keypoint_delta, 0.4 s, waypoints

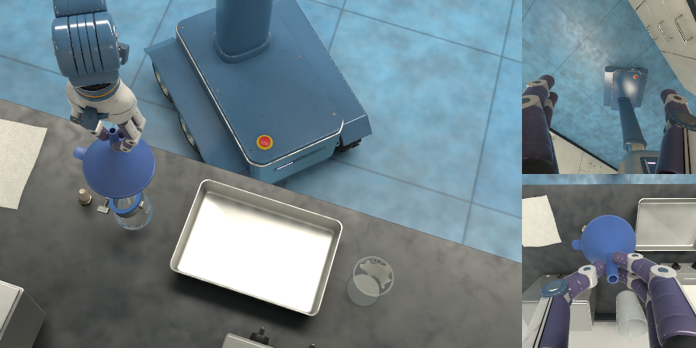R -162 960 488, 0 100 0, 97 0 -26, 7, tips 0 -12 145, 12 11 146, -12 12 146. L 556 904 806, 0 100 0, -89 0 -46, 126, tips 0 75 145, 12 -74 147, -12 -74 147. Camera 1295, 6 91 41, 100 -6 0

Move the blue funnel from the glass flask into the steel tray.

R597514477509499504491499495t500509497i500493497m500493497 L500500500500500500500500500
